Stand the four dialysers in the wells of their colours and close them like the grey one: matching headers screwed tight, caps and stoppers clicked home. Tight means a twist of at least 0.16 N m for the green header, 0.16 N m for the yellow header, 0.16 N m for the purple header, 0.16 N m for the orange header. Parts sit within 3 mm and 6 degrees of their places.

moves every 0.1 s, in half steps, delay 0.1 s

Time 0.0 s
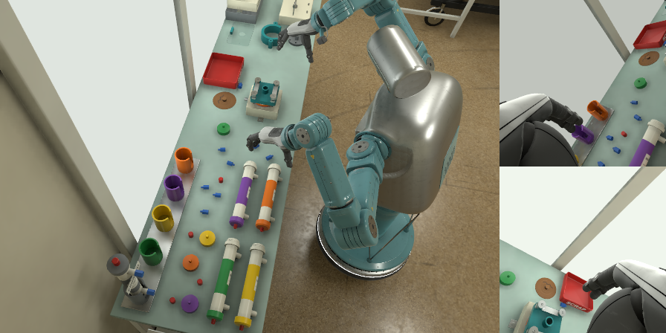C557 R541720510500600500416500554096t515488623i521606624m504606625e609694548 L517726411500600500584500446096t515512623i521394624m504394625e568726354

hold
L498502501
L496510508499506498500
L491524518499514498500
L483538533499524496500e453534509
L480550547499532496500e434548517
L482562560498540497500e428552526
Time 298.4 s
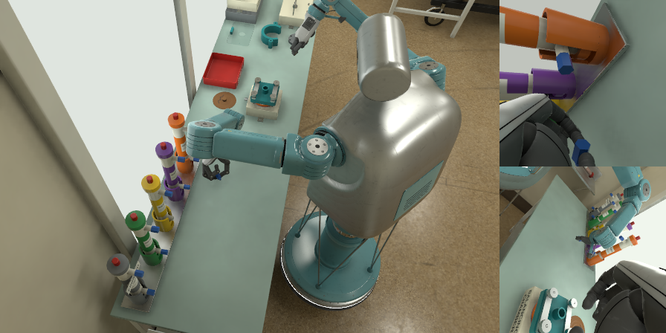C557 R549746544481597514439500420015t517526606i517568608m506544574e627736544 L476802434520581445597490521002t518466605i522442608m506456564e469714410

L482496452502582489500t503484491m500499499e496524371
L481496450502582489500t503482490i501519488e511526354
L481496450501582490500e528520343
L480494448499582491500e549508338
L477494448497584492500e569492339
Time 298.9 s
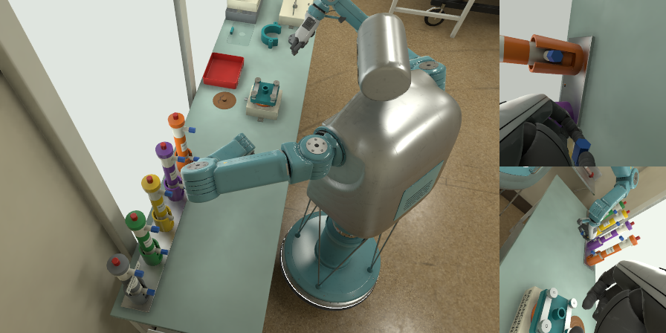C557 R549747544481597514439500420015t517526606i517568608m506544574e627736543 L470801421485582445583480448002t519466605i519442608m506455563e475719371

L474494446496584493500
L474496443493582493500
L473496441493582493500
L469496439493584493500
L466496441492580496500
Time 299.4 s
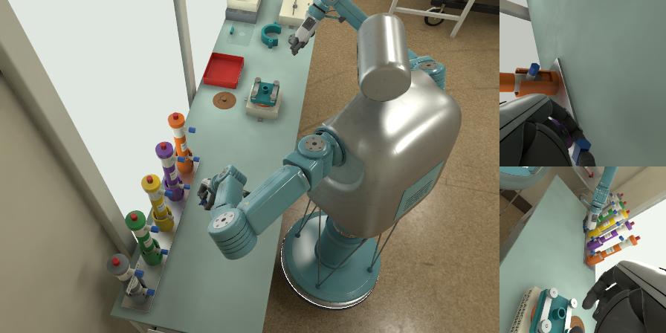C557 R549746544481597514439500420015t517526606i517568608m506544574e627736543 L463799408457582462529472408002t519466605i520442608m506455563e494713343

L470494458496556498500
L479496476498532501500
L486498486498522501500t501484491i502517489
L487498484497520499500t501488494i502514492m500499499
L486500483497518499500t501492497i501510495
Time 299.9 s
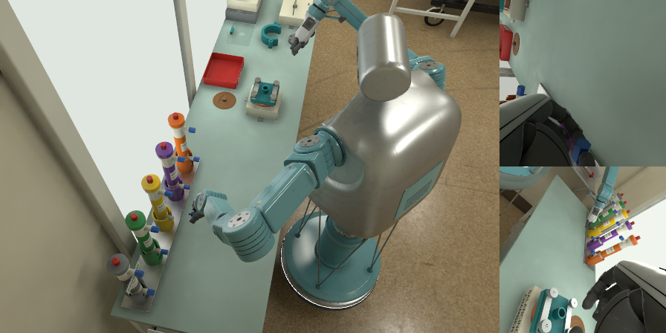C557 R549747544481597514439500420015t517526606i517568608m506544574e627736544 L456798398445581482484468407002t519466605i520442608m506455563e500700339

L487500484497518499500i502509495
L486498483497518499500t500492497
L483498482498518501500
L473498484498516501500
L463500484497514499500
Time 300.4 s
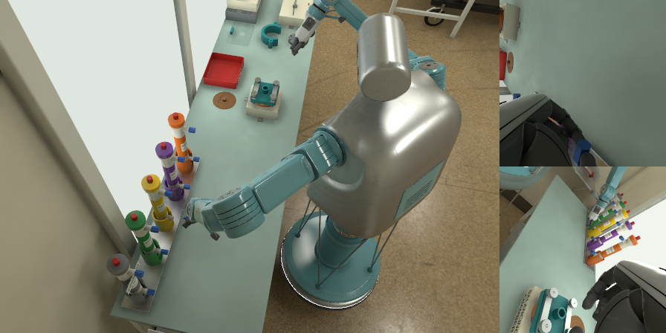C557 R549746544482597514439500420015t517526606i517568608m506544574e627736544 L451797393442581491467466412004t519467606i519442608m506454562e491686353

L469502489499510498500
L487502494
L498500497500502500500
hold
hold
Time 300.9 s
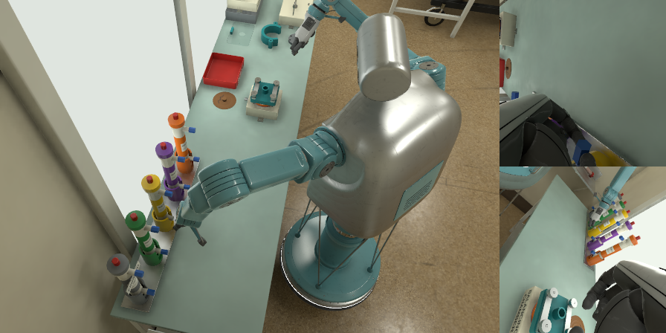C557 R549746544481597514439500420015t517526606i518568608m506544574e627736543 L446797392442581494461466414004t519467607i519442608m506454562e487683361

L498500501498496501500
L498500504499492503500
L497500507502492503500
L496500508502492503500
L486500507
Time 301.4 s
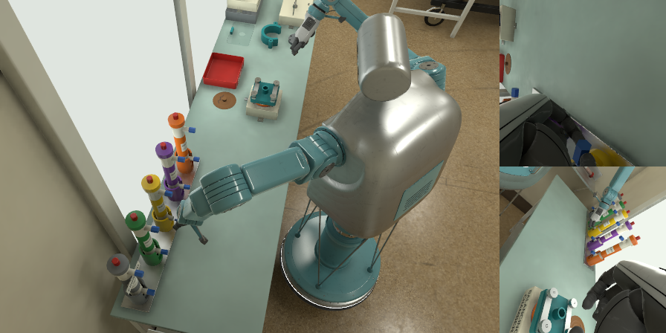C557 R549746544481597514439500420015t517526606i517568608m506544574e627736543 L445797393441580491466466412004t519467607i519442608m506454562e489686356

L478500507
L483502504
L494500502
hold
hold
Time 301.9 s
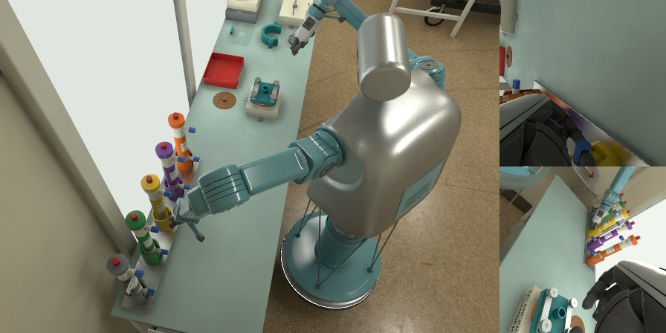C557 R549746544481597514439500420015t517526606i517568608m506544574e627736544 L442797394440580491468465412004t519467607i519442608m506454562e487686359

Lt501489495i501510495m500501501
L502500499t501491496i501509496
L500500500t500497499i501503499m500499500
Lt500501500i501500500m500499499
Lt500502500i500499500
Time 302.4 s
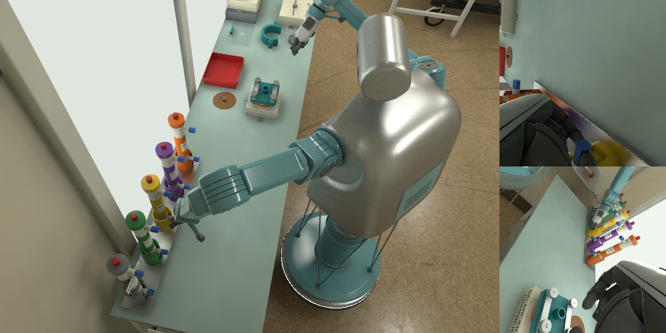C557 R549746544481597514439500420015t517526606i517568608m506544574e627736543 L442797394440580491468466412005t519468607i519441608m506454562e487686359

Lt500502500i500498500
Lt500503500i500498499
Lt499506501i499493499m500501502
Lt499505499m500502507
L502500499t499502499m500502508
L509498496m500502508
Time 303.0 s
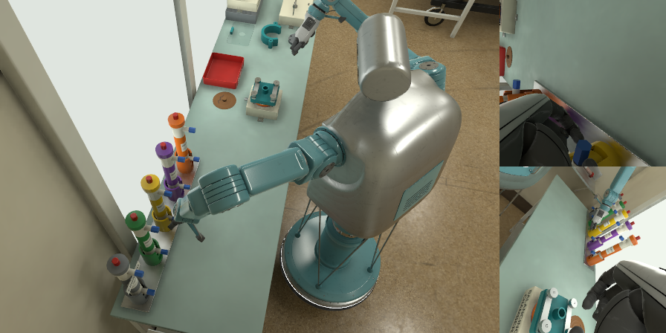C557 R549746544481597514439500420015t517526606i517568608m506544574e627736544 L442797394440580491468465412014t518474607i518434608m506456566e487686359

L520498494m500500506
L523498492
L524500493t500497500i500503500m500499503
Lt500495500i500505500
Lm500500501
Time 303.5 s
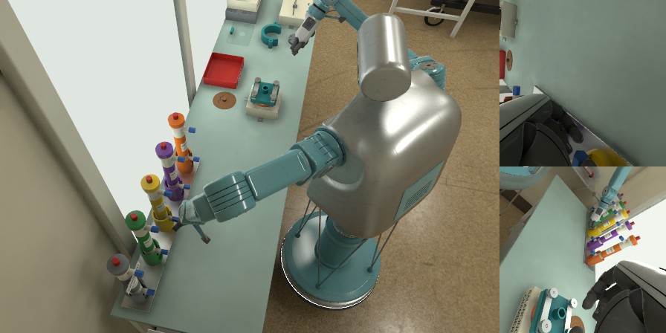C557 R549746544481597514439500420015t517526606i517568608m506544574e627736543 L446797392440580491468466412013t518473606i518433608m506456574e490686354

Lt500497500i501505500
Lt500498500i501505500
Lt500498500i501505500
Lt500498500i500505500
Lt500497500i500505500
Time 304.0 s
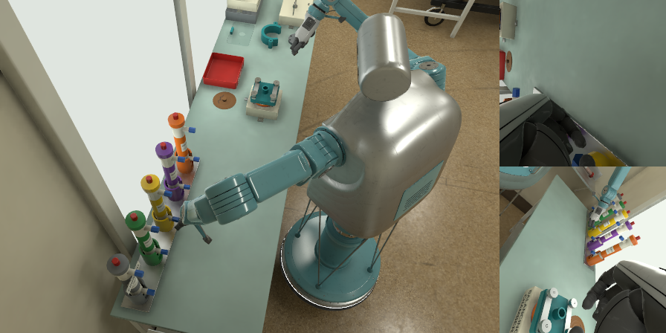C557 R549746544481597514439500420015t517526606i517568608m506544574e627736543 L447797392440580491468466412003t518467606i519442608m506456574e491686353

Lt500497500i500505500
L496500501t500497500i501505500
L491498501t500497500
L488490503t500497500
L488482503t500497500
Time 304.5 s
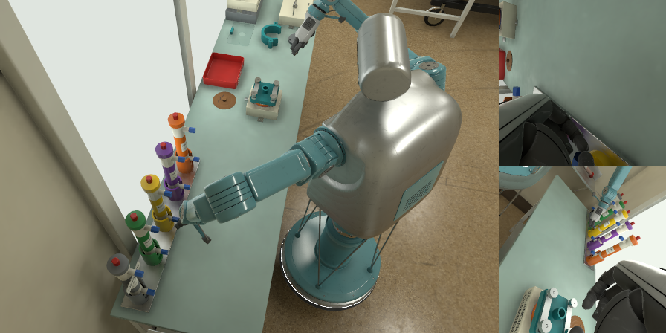C557 R549746544482597514439500420015t517526606i517568608m506544574e627736544 L446797392440580491468466412000t518463606i519448608m506456574e490685356

L488486503t500496500
L488496503
L486502504t499497501
L483502504t499497498i500505497m500500499
L480502506t500488492i502513491m500500497
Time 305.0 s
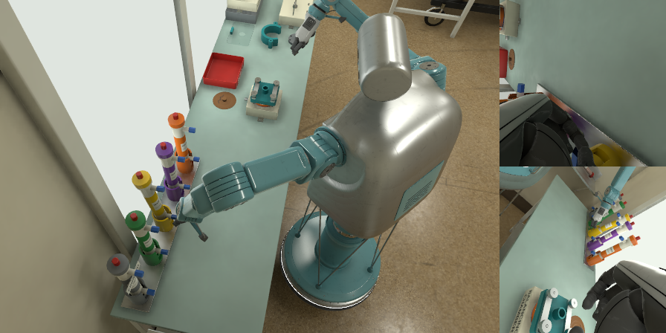C557 R549746544481597514439500420015t517526606i517568608m506544574e627736543 L444795393441580490468466412000t519459606i520448608m506456574e488683359

L476502507t502480484i505520484
Lt502477482i505521483m500500497
Lt502477483i505521484m500500497
Lm500500497
Lm500500497
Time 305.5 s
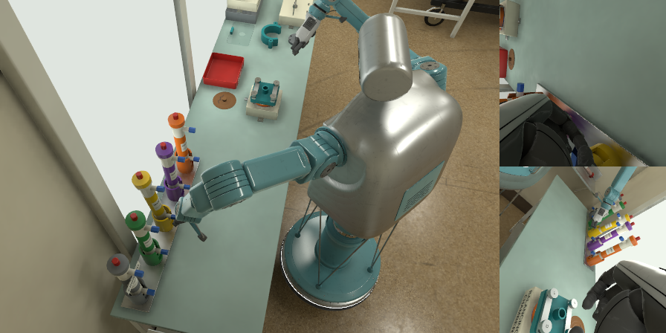C557 R550746544481597514439500420015t517526606i518568608m506544574e627736543 L444795393441580491467466412000t520459605i520450606m506456570e488683360

hold
L488504503t501485489i503513490m500501500
L496508501t499500498i500496499m500500502
L503514498t498512501i498484501
L517514496t497513502i497483502m500500502
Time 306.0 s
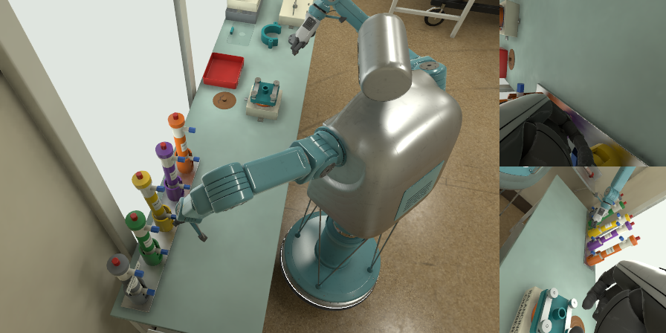C557 R549746544481597514439500420015t517526606i517568608m506544574e627736543 L444795393440580491468466412000t520459605i520449605m506457569e488684358

L536498496t498514504m500500502
L553480493t499507501i499495501m500500505
L570474490m500500504
L582476486t500500499
L580478487
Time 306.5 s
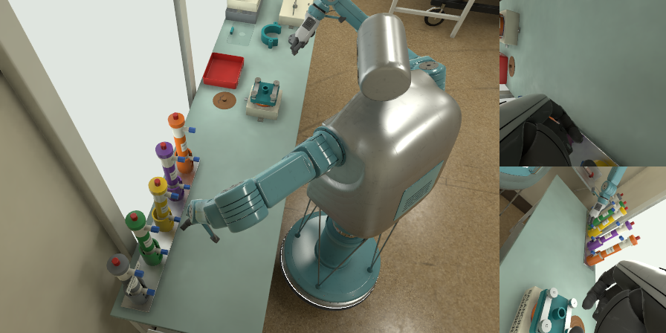C557 R549746544481597514439500420015t517526606i517568608m506544574e627736544 L457792391440580491468465412014t517474607i517432608m506457574e503685342

L572480489
L551486490
L524494496
L504500499
hold
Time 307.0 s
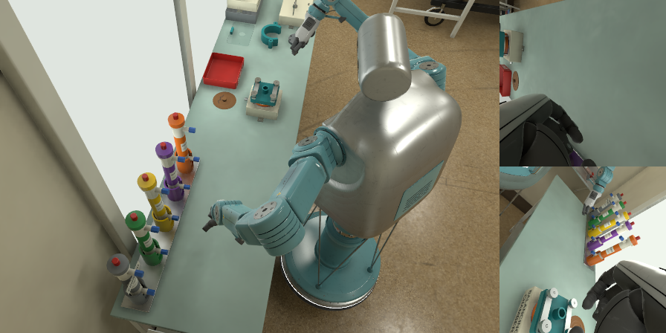C557 R549746544481597514439500420015t517526606i517568608m506544574e627736543 L471789389440579491468466412014t517473606i517432608m506457574e514685336

hold
hold
hold
L499500498
hold
